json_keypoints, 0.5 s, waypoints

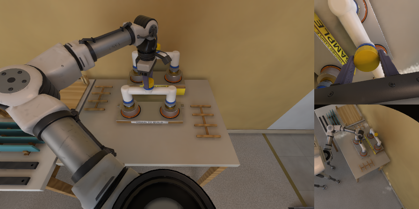R 718 102 1032, -1 1 -100, -99 14 1, 49. Base. Camera 247 9 1420, 66 8 -75, 11 -99 0
{"arm": {"points": [718.9, 101.5, 1152.1, 752.6, 97.5, 1031.9, 683.9, 107.3, 1032.3]}, "base": [0.0, 0.0, 0.000]}

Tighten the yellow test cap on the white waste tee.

{"arm": {"points": [719.6, 101.6, 1152.1, 726.4, 71.6, 1031.8, 711.8, 133.5, 1032.3]}, "base": [-0.1, 0.0, 0.000]}
